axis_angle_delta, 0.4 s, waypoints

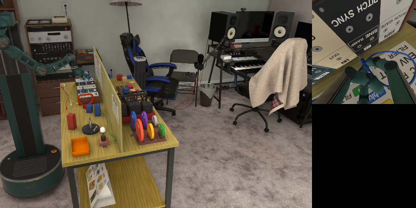R -115 576 935, -23 69 -69, -49 53 69, 20, tips 0 29 103, 12 7 150, -11 7 150. Base. Camera 2137 407 1792, -84 31 -45, 33 94 3

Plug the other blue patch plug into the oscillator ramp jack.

position: -1.2 0.0 -1.5; rotation: -0.40 0.78 -0.48 4.0; gripper: 0.5; thumb: 0.0 0.0 0.0; index: -1.3 -0.8 -0.8; middle: 1.3 -0.8 -0.8
base: 0.0 0.0 0.0
